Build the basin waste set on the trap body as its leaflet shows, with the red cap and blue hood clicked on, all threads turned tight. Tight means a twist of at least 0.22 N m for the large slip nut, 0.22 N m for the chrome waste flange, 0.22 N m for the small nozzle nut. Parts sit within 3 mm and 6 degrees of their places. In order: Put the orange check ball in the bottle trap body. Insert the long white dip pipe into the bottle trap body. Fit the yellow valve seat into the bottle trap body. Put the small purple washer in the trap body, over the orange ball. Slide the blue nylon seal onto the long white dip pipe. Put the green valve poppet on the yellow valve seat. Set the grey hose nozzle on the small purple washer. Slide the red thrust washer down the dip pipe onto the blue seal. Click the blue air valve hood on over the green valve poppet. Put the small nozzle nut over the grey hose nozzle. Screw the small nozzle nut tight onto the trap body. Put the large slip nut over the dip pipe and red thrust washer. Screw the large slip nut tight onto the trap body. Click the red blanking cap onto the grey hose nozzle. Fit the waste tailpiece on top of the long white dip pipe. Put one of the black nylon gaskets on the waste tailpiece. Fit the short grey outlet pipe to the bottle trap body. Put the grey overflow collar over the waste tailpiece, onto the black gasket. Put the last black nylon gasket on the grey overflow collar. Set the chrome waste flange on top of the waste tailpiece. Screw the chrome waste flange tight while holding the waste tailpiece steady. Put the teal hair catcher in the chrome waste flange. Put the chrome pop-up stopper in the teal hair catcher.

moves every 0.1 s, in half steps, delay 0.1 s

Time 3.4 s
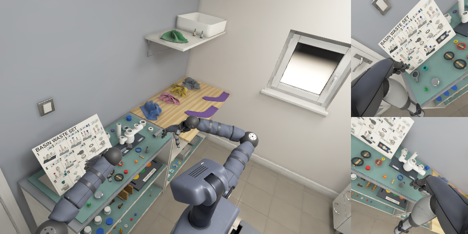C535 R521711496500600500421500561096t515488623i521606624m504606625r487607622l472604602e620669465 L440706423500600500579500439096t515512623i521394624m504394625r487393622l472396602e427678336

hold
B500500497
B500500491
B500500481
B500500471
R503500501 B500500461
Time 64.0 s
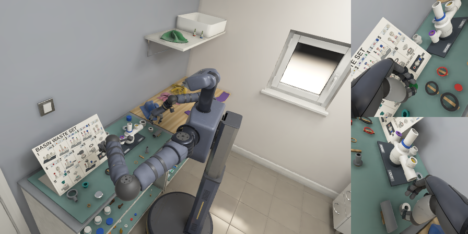C535 R497746583500600500402500480032t515524624i524570625m506570626r490540566l478539560e594697622 L438729482500600500552500414004t516464625i523445625m506444625r490457558l478459552e473672384

L536464622502506499500
L537466624502506499500e428492601
L539470625500504500500e432490617
L539474625500504500500e442492623
L539480625500504500500e453494629
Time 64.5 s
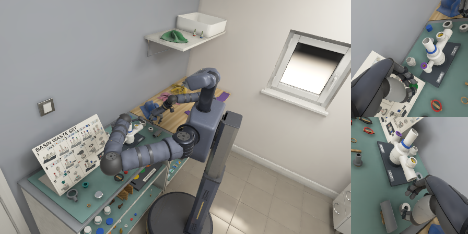C535 R497746583500600500402500480032t515524624i524570625m506570626r490540566l478539560e594697622 L448720516500600500548500412004t516464625i523445625m506444625r490457558l478459552e453671413

L538482626501504502500t499492498i500501500e465490630
L538486626
L539496625502502499500
L539510623
L536526618e513510624
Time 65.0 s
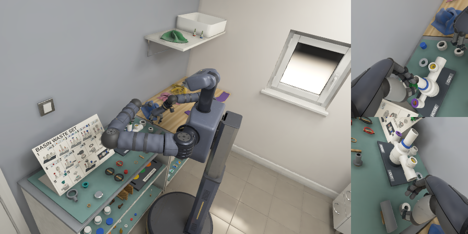C535 R497746583500600500402500480032t515524624i524570625m506570626r490540566l478539560e594697622 L458719550500600500546500411004t516463625i524445625m506444625r490457558l478459552e448671450

L530546594e517520595
L521560565
L511562534
L503554512
L498532501501500502500
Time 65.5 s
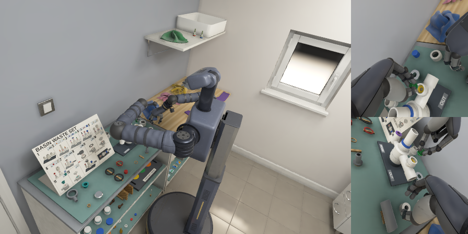C535 R497746583500600500402500480032t515524624i524570625m506570626r490540566l478539560e594696622 L463732566500600500546500411004t516463625i524445625m506444625r490457558l478459552e452678466

hold
hold
L501500497
hold
L499508498
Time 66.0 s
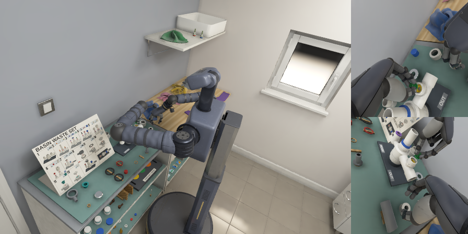C535 R497746583500600500402500480032t515524624i524570625m506570626r490540566l478539560e594696622 L463734566500600500546500411004t516463625i524445625m506444625r490457558l478459552e452679466

L497514499
L500518500
L500518500
L500514500
L500510500
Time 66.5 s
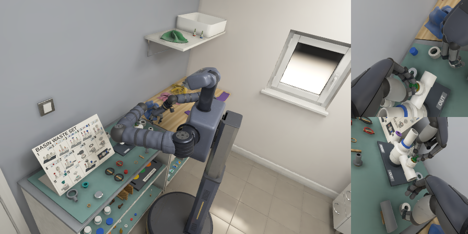C535 R497746583500600500402500480032t515524624i524570625m506570626r490540566l478539560e594696622 L463738566500600500546500411004t516463625i524445625m506444625r490457558l478459552e452682466

L502510499
L500510500
hold
hold
hold
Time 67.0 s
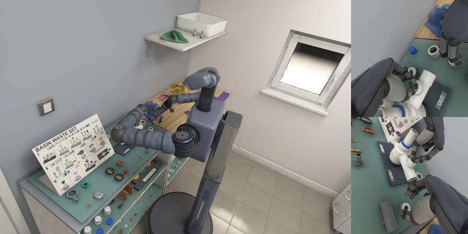C535 R497746583500600500402500480032t515524624i524570625m506570626r490540566l478539560e594696622 L463740566500600500546500411004t516463625i524445625m506444625r490457558l478459552e453683466

Lt499497499i500501500m500503499
L502500499500502500500t501500500i500501500m500501500
Lt500502500i500498500m500499500
L499500498500504500500t500503500i500497500m500497500
Lt500503500i500495500m500496500
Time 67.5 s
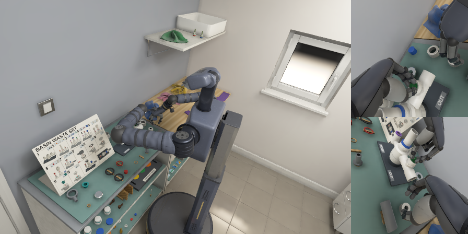C535 R497746583500600500402500480032t515524624i524570625m506570626r490540566l478539560e594696622 L463740566500600500544500410008t516466625i524443625m506442626r490457558l478459552e453683466

L500500500500502500500t500506500i500493500m500493500r500500502l500500502
L500500500500502500500t499505500i500494500l500500503
L500500500500504500500r500503504l501502505
Lt499501500r500502504
L499498498500502500500r500500503l501501503
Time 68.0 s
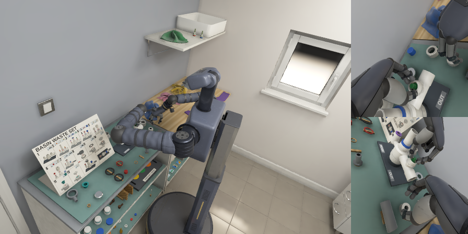C535 R497746583500600500402500480032t515524624i524570625m506570626r490540566l478539560e594696622 L463740566500600500541500409021t515471625i524436625m506435626r490460562l479461557e453683466

L499494498r500499503l500500502
L500486500r500500502
L500478500r500500502l500500501
L500472500r500501501
L500468500r500501501
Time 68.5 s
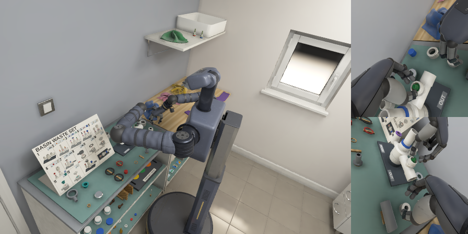C535 R497746583500600500402500480032t515524624i524570625m506570626r490540566l478539560e594696622 L463736566500600500541500409021t515471625i524436625m506435626r490459565l478461559e452681465

L502470499
L502480499
hold
hold
hold
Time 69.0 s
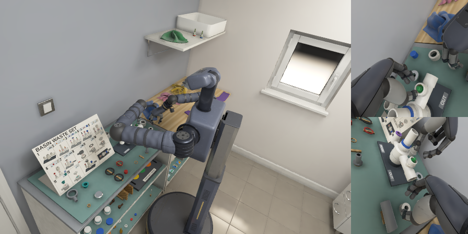C535 R497746583500600500402500480032t515524624i524570625m506570626r490540566l478539560e594696622 L463731566500600500541500409021t515471625i524436625m506435626r490460566l478461559e452678465

R491500480 L499490483500502500500t500507500i500492500m500493500e494488481
R482500456500498500500 L498476461500506500500t500515500i500484500m500485500e488478464
R468500431500496500500 L495462441500508500500t500517500i500482500m500483500e483474439
R458500414500494500500 L492452425499512498500e484474422
R459500396500494500500 L484454406499516498500t500506499m500495499e487474398
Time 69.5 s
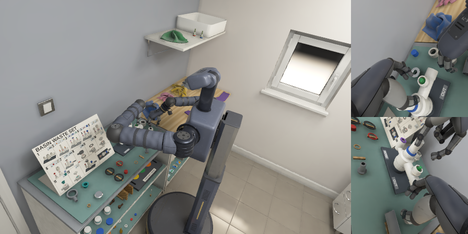C535 R491746570500600499403500477032t515524624i524570625m506570626r490540566l478539560e582711617 L462724554500600500535500406055t515488625i524418626m506418626r490460566l478461559e449673453

R466500383502492499500 L476466390500520500500e493478380
R478498376502492499500 L470484382499522498500e504488369
R491500379500492500500 L465500380499524498500
R499508397 L464522382499524498500
R505518421 L465542389499524498500
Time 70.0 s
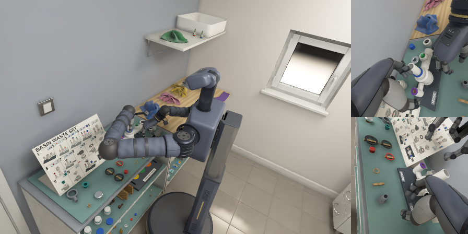C535 R486747538500600500404500471032t515524624i524570625m506570626r490540566l478539560e560729600 L454721523500600501516501401058t515490624i524417626m506417625r490460566l478461559e451672419

R507530453 L468562400498524501500
R504538480 L469580413498522501500
R502526495 L475596430499518498500e529530452
L480604446500516500500e522532470
L486600465e513536490
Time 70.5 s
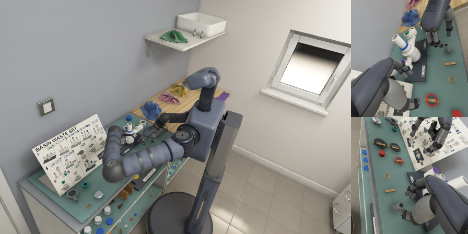C535 R487753532500600500404500471032t515524624i524570625m506570626r490540566l478539560e561733595 L447744501500600500497500400058t515490624i524417626m506417625r490460566l478461559e460680401

L492590482500504500500e505532502
L497570493
L499550498
L502528499
hold
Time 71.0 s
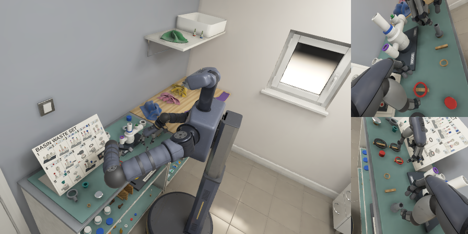C535 R487753532500600500404500471032t515524624i524570625m506570626r490540566l478539560e561733595 L446761499501600500495500400058t515490624i524417626m506417625r490460566l478461559e461686402

R500500500 L500500500
hold
R500504500
R501522502501498502500
R501540502t500501500m500499500
